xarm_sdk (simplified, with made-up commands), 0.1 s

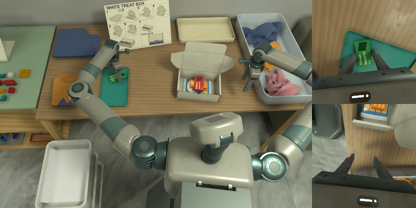R 618 -257 886, 0 0 -100, 100 -1 0, 76. L 667 504 780, 0 0 -100, -83 -56 0, 63. Base. Camera -260 169 1981, 53 5 -85, 11 -99 1
right.set_servo_cartesian([617.7, -257.4, 886.4, -179.9, -0.2, 89.6])
right.set_gripper_position(503)
left.set_servo_cartesian([667.5, 503.6, 780.1, 180.0, -0.3, -55.8])
left.set_gripper_position(417)
base.move(0.0, 0.0, 0.0)

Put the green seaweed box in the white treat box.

right.set_servo_cartesian([617.9, -257.3, 886.3, -179.9, -0.2, 89.6])
left.set_servo_cartesian([667.8, 503.2, 779.7, 180.0, -0.3, -55.8])
left.set_gripper_position(334)
